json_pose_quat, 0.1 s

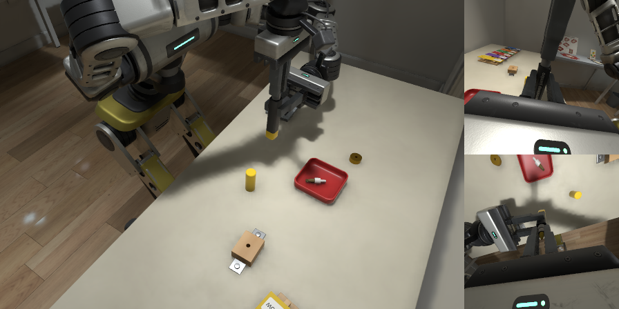R 414 -61 179, 0 -1 -100, -4 -100 1, 12. L 413 -58 128, -8 -100 1, -100 8 0, 21. Base. Camera 667 -557 570, -41 55 -73, 81 59 -1
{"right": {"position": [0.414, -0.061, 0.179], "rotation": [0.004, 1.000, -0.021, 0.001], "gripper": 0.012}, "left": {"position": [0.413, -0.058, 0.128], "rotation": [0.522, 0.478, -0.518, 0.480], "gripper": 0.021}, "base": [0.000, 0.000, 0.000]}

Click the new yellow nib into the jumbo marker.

{"right": {"position": [0.414, -0.060, 0.181], "rotation": [0.002, 1.000, -0.021, 0.000], "gripper": 0.038}, "left": {"position": [0.413, -0.057, 0.122], "rotation": [0.520, 0.479, -0.520, 0.479], "gripper": 0.001}}
